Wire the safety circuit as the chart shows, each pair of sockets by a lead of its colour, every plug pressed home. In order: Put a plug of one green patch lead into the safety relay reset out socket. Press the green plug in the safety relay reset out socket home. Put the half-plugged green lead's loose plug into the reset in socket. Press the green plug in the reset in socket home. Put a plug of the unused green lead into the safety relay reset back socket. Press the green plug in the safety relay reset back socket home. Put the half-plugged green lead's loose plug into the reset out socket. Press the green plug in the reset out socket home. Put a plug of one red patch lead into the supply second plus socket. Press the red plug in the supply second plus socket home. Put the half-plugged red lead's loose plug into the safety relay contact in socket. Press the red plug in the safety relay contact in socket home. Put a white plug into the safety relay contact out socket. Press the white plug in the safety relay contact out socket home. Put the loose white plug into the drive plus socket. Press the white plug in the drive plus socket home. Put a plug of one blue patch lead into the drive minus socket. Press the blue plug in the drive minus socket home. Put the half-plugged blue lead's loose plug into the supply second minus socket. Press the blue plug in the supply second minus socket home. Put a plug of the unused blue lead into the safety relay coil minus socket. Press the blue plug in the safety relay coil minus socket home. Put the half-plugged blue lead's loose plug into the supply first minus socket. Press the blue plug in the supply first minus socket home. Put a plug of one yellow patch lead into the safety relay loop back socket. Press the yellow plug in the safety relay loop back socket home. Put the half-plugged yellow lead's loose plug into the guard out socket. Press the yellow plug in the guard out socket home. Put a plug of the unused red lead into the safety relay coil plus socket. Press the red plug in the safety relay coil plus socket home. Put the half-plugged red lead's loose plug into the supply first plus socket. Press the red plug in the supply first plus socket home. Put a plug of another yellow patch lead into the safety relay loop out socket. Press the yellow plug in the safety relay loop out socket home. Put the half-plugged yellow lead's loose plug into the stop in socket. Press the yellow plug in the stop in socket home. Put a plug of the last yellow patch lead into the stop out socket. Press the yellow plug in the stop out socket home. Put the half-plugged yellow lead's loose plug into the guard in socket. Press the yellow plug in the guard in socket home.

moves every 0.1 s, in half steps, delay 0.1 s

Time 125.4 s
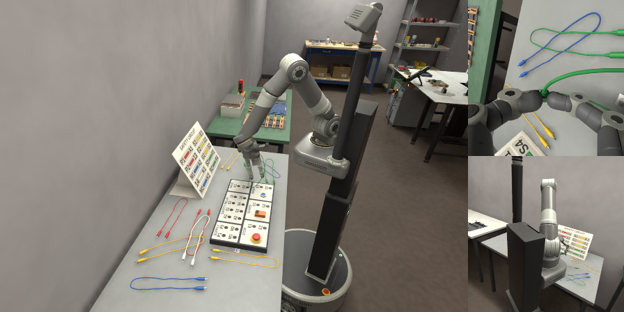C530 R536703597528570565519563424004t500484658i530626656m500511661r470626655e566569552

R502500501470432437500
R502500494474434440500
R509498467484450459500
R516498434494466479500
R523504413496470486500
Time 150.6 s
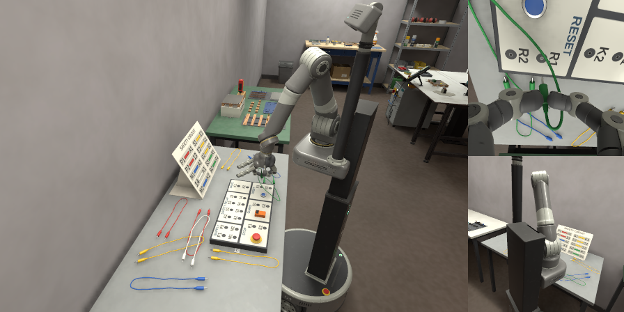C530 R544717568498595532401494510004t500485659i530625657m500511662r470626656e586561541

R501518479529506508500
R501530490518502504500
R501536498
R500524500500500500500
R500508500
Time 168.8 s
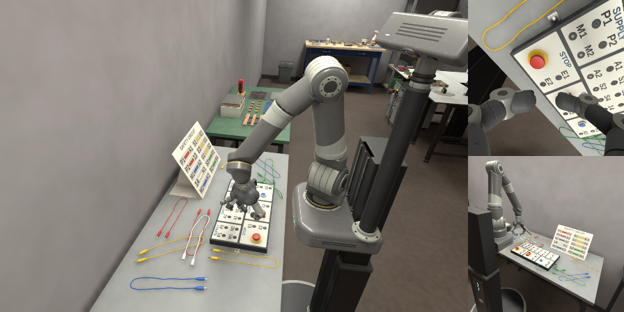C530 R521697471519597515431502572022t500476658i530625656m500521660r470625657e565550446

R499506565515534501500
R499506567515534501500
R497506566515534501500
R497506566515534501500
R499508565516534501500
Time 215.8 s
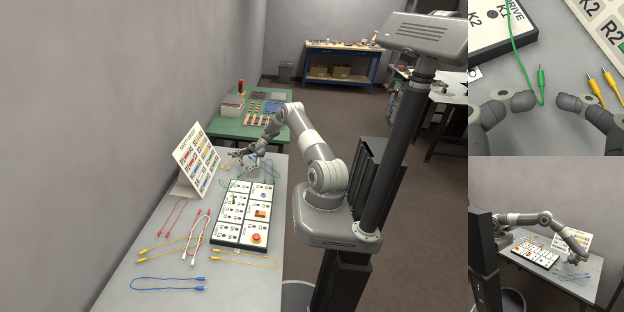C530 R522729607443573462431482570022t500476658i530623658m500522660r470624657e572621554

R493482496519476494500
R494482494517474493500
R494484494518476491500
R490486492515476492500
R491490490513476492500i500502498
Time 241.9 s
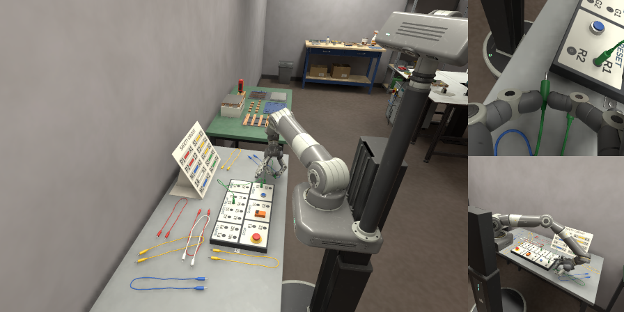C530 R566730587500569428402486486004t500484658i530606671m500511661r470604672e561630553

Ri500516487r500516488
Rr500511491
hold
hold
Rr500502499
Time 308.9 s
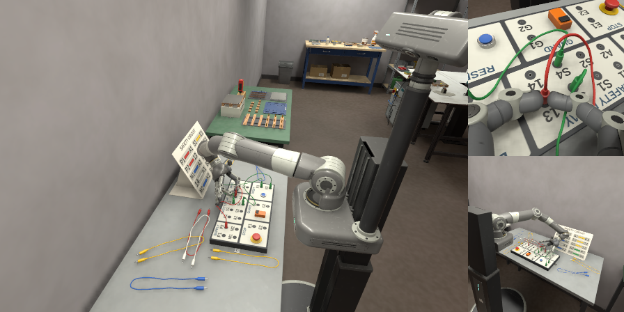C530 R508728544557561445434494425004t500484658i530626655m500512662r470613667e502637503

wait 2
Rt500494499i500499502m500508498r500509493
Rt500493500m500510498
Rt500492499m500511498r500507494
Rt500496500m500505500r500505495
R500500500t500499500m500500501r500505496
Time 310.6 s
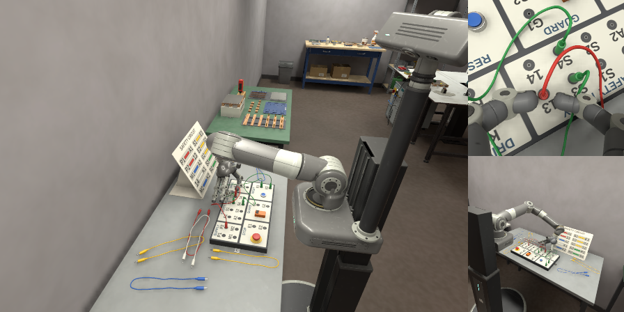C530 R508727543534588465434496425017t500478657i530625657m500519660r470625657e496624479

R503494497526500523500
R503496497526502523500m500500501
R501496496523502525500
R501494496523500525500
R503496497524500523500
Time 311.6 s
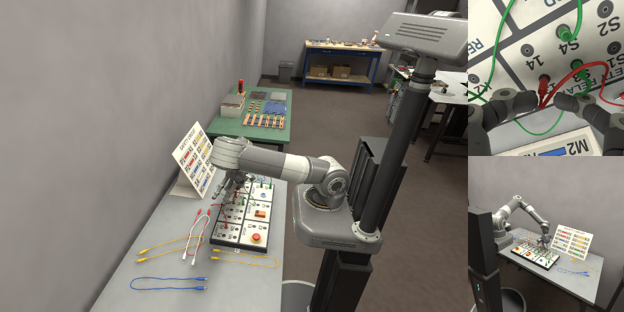C530 R508725543490599509433500426017t500479657i530625657m500519661r470625657e497614449

hold
hold
hold
Rt500505500m500495500
hold
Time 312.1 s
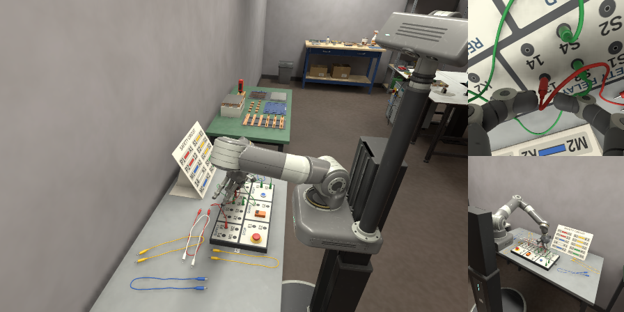C530 R508725543489599510434500425017t500479657i530625657m500519660r470625657e497614449

hold
Rt500504500m500495500
hold
Rt500503500m500496500
Rt500504500m500495500
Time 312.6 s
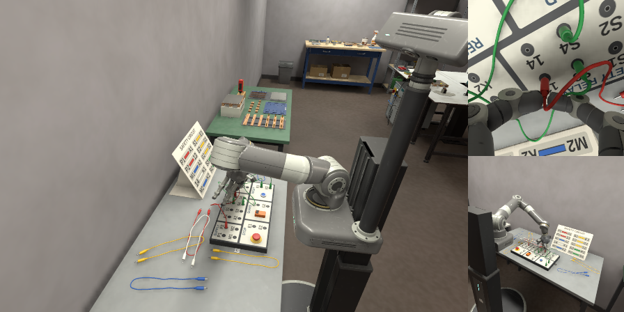C530 R508725543489599510434500425003t500485658i530625657m500511660r470625657e497614449

Rt500504500
Rt500502498i500499501m500495497r500499501
Rt500503498i500497502m500494497r500497503
R500506500r500496503
R500512500499500497500i500497503r500497502
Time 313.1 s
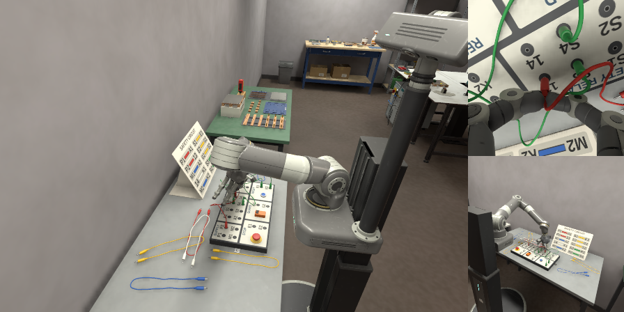C530 R508725543489599510434500425000t500486658i530623659m500510660r470623658e498614449

R498518499i500497503r500498501
R498524499t500504498i500495504m500493497r500497503
R500528500500500500500i500498501r500496503
R500532500t500505499i500501499m500491497r500496503
R498528499
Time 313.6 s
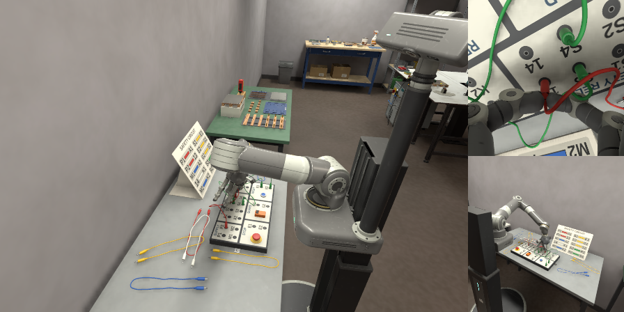C530 R508728543490599510433500425002t500486656i530615665m500510658r470617663e497616450

Rt500506499m500489497r500498501
hold
Rt500507499i500503497m500488497r500498502
Ri500503498m500487496
R499518497t500506499m500489497r500500501
R501508498t500500501i500507494m500498500r500504497
R500502500t500493502i500509492m500508502r500508493
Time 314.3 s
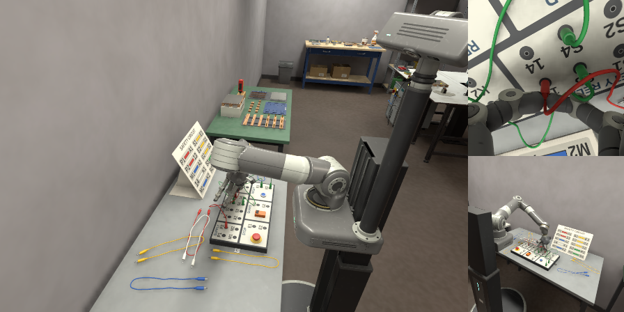C530 R508728543490599509433500425002t500485656i530615665m500510658r470615665e497616450

R500502500t500491502i500509492m500511502r500505496
R500484500500502500500t500490502m500512502r500506495e502496494
R500448500t500495501i500505496m500509501e510474484
R493432483493508502500i500504496m500506500r500505496e520448485
R480436458481518506500i500502498m500501500e527432490
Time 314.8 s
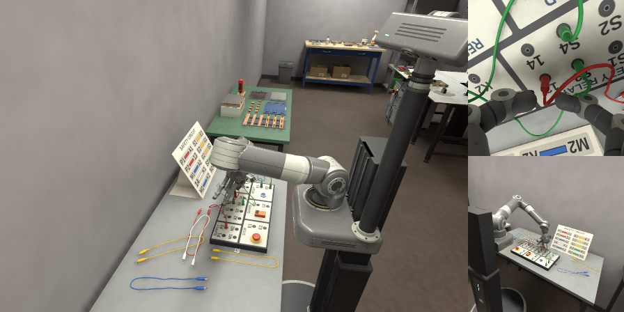C530 R508723543490599509433500426023t500476658i530622659m500522660r470621660e498613448

R470452439475522506500m500498500
R463466427473524506500
R460478419473524506500m500498500r500501499
R460486417471524505500e525456489
R460492417472524503500
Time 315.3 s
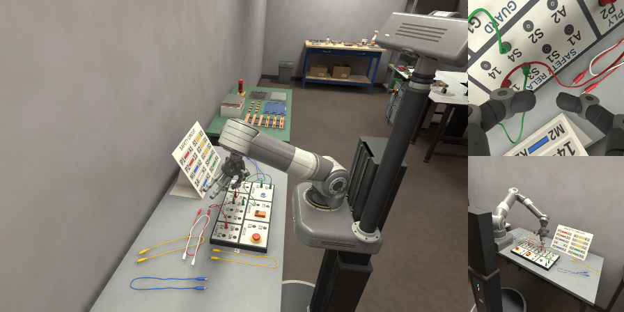C530 R499711525484598491420482443023t500476658i530625657m500522660r470624657e506595445

R458496418472524503500
R458498416470524501500
R460502417470524501500e515476507
R458506416468522500500e510484508
R458508416469522498500e509488511
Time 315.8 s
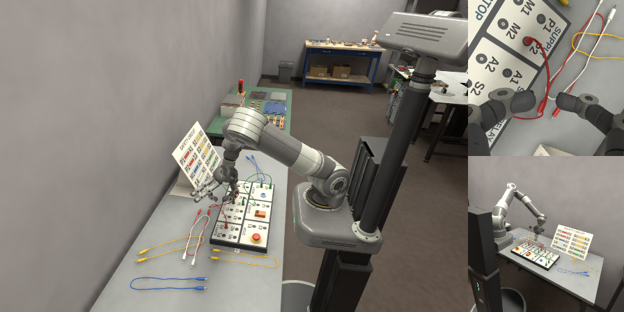C530 R488709501478593469409469471023t500476658i530625657m500522660r470625657e512586444

R460510419469522498500e504490514
R460512417469520498500e499496516
R460518419470520496500e494502519
R460524419468520494500e489510521
R461530421468520494500e482520523
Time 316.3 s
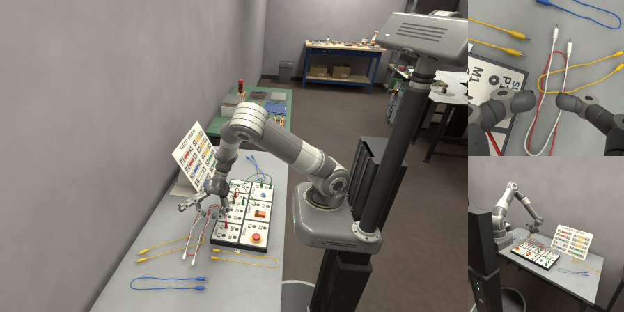C530 R476712477473582449405468500023t500476658i530625657m500522660r470625657e513584447

R464538425468518494500e475530525
R466546432469518492500e469540530
R471554442471516492500e464552532
R480554459477514494500
R490550480480510496500
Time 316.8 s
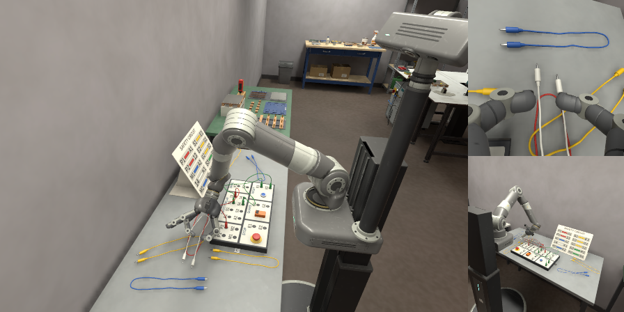C530 R467723456469567432405480524023t500476658i530625657m500522660r470625657e506594453

R498536493486506497500
R499518502
hold
hold
R497516484
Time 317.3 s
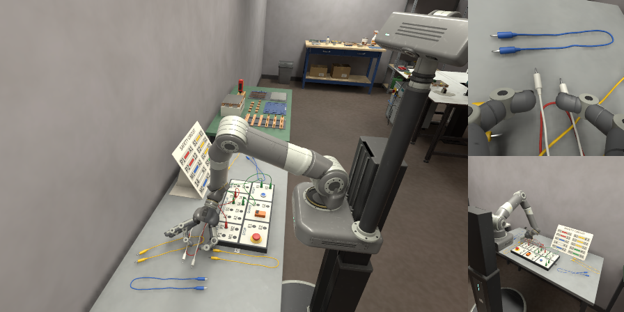C530 R465731453467561427406485530023t500476658i530625657m500522660r470625657e502601459

R494532468502500501500
R494536466
R495530471e491524482
R496524480e493520483
R497520484e494516485
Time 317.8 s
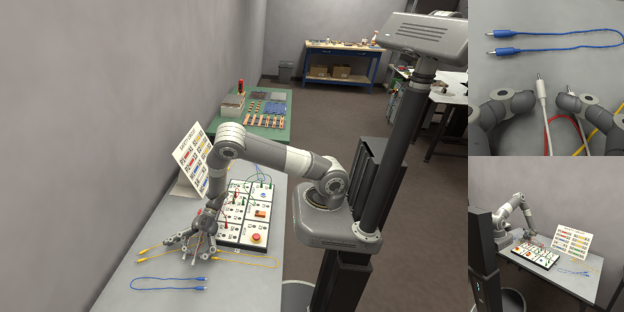C530 R464738447467561428406485530023t500476658i530625657m500522660r470625657e500606456

R499512491502498501500e496510492
R501508498
R500506500500500500500
hold
hold
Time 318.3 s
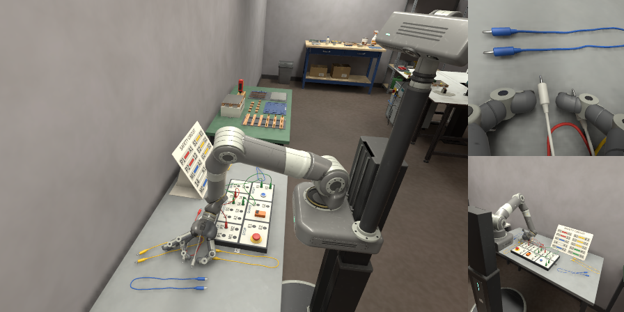C530 R464740444468561428405486529022t500477657i530625657m500522660r470625657e499609454

Rt500504501m500495500
hold
Rm500495500
Rt500504500m500495500
Rm500495500
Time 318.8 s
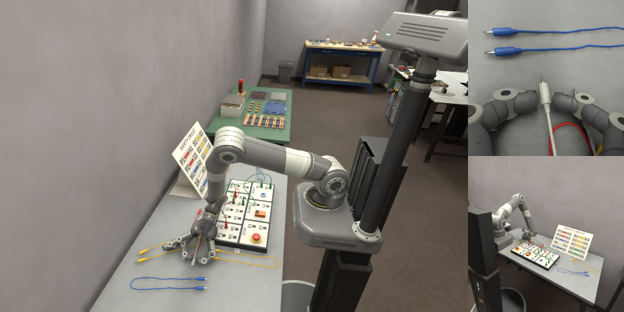C530 R464740444469562428405486529014t500480658i530625657m500517660r470625657e499609454

Rt500504500m500495500
Rt500504500m500495500
Rt500504500m500495500
Rt500503498i500499501m500494496r500499501
Rt500511493i500494505m500481487r500495504
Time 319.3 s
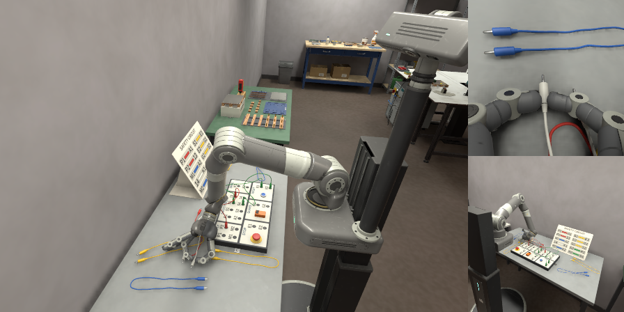C530 R464740444468562428405486529005t500483658i530625657m500511661r470625657e499609454

Rt500519487i500493506m500470476r500493506
Rt500522484i500492506m500467472r500493506
R499500502t500524484i500492506m500465472r500492506
R500494500i500492506r500492506
R500484500i500492505r500492506
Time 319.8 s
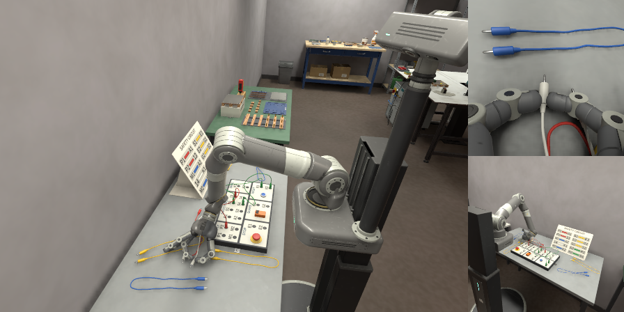C530 R463740445468562428406485529004t500483659i530614665m500510660r470618662e499608454

R501470498t500525482i500492505m500464470r500492506
R500460500t500524483i500492505m500465472r500492505
R500456500t500521486i500492505m500469477r500492505
R500464500t500518488i500492505m500473481r500492505e514472490
Rt500515491i500491504m500478486r500492505
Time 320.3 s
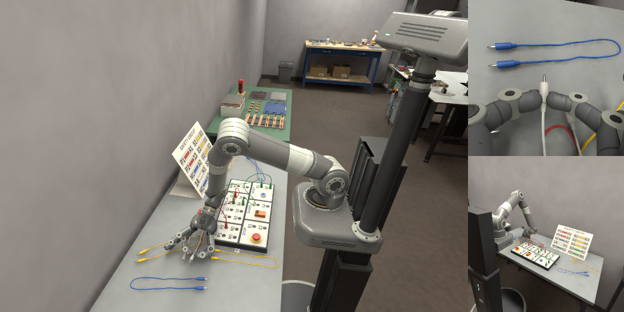C530 R463731444468561428406485529004t500483659i530602673m500510661r470606671e502601454

Rt500513492i500494503m500480488r500491504
Ri500497501m500480487r500495503
Ri500498501r500497501
Ri500499500r500497501
Ri500509495r500508495
Ri500522487r500522487
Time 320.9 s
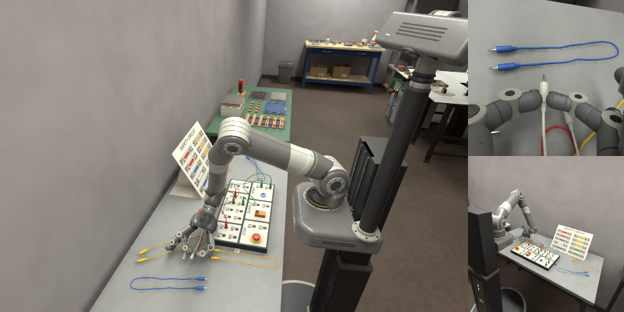C530 R463730444468561428406485529004t500483659i530594677m500510661r470596676e503600452

Ri500522487r500521487
Ri500521485r500520485
Ri500514489
Rr500508493
hold
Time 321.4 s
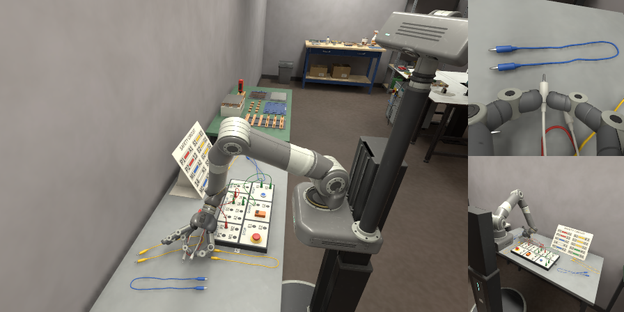C530 R463730444468561428406485529004t500483659i530623659m500510661r470623658e503600452

hold
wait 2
Re500502494
Re498512474
Re496518461
Re495522458
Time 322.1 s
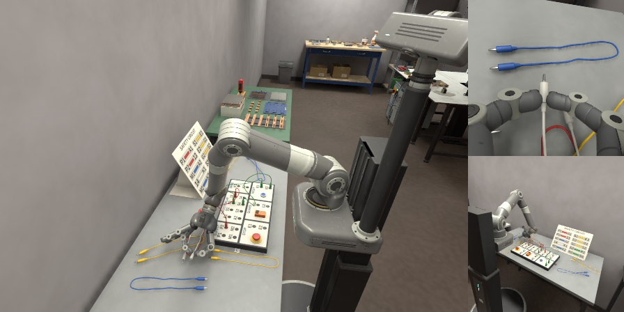C530 R463730445468561428406485529004t500483659i530626656m500510661r470626656e503601450

Re497524459
R500488500503498499500e505510455
R499456502515490494500e528472442
R497424503526482492500e550440432
R497402509530478493500e562428434
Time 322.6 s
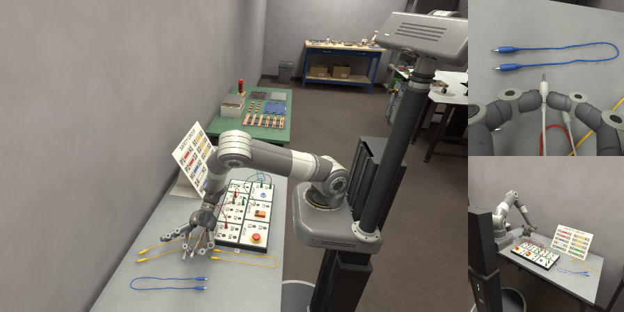C530 R463726445472566430404485525004t500483659i530626656m500510661r470626656e505602437

R495392515530476493500e565430444
R495392521530476493500e565440452
R496392526531478496500e562448460
R497392528532478498500e560454467
R495394532532476498500e554462472
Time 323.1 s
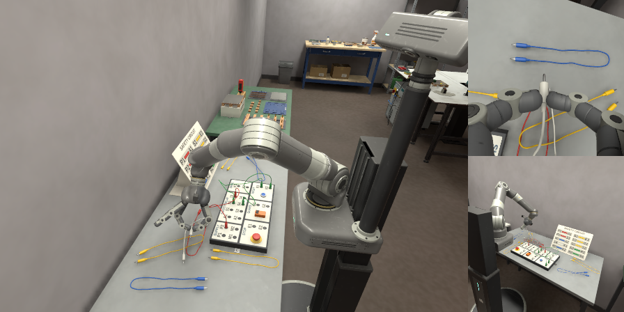C530 R463697450489584447401487501004t500483659i530626656m500510661r470626656e522584422

R495396534532476500500e548470476
R497396535531476502500e545476479
R499396535531476502500e541478480
R497396535530478504500e538482481
R497396535530478506500
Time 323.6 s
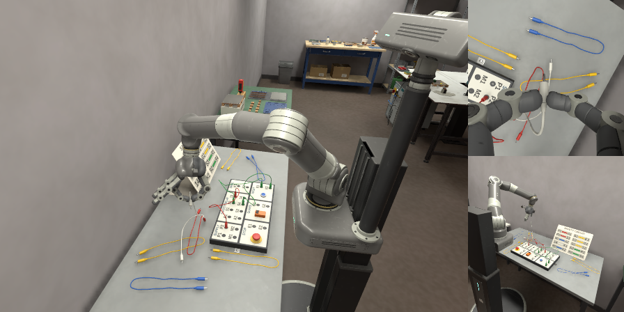C530 R462669460496596473404489475004t500483659i530626656m500510661r470626656e536576415

R497398535529476508500
R497396533529476508500
R501396530528476510500
R499396527528476511500
R500396525527478513500
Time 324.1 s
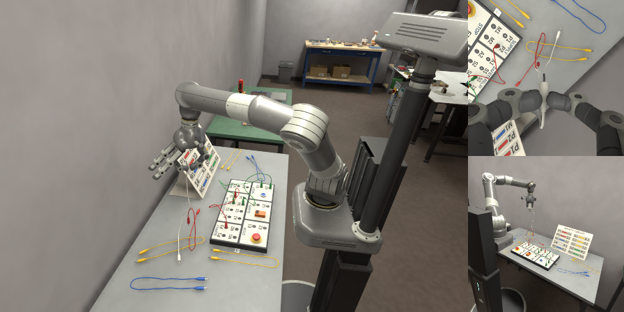C530 R461640469491600499413492452004t500483659i530626656m500510661r470626656e547571411

R499396521527478515500
R501396515527476515500
R503396511527476515500
R496396507524478516500
R479404506518484515500
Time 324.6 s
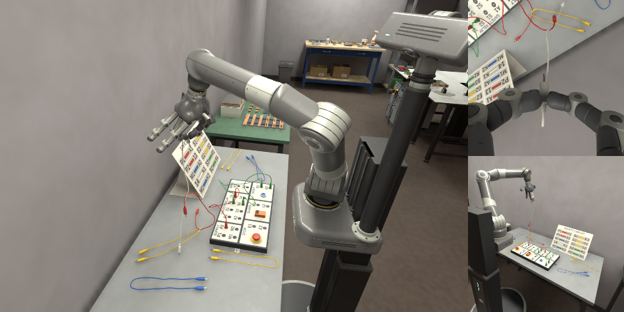C530 R461610475474595520427494432004t500483659i530626656m500510661r470626656e558569406

R466416508513486513500
R458426511511486512500
R458436511511486512500
R461448508513488513500
R460464507512488515500
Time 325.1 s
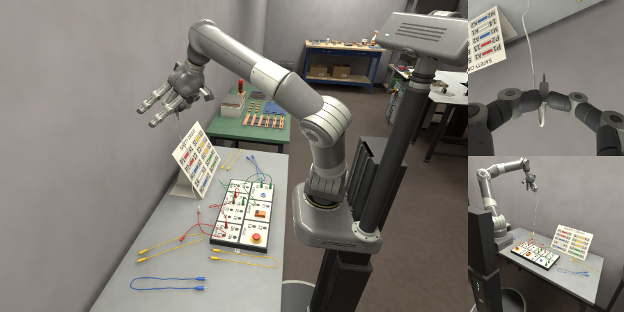C530 R452587477459587527439496421004t500483659i530626656m500510661r470626656e557566411

R460484507510486514500
R459502509510486514500
R461522510510486514500
R461538508507484511500
R460556507504482508500
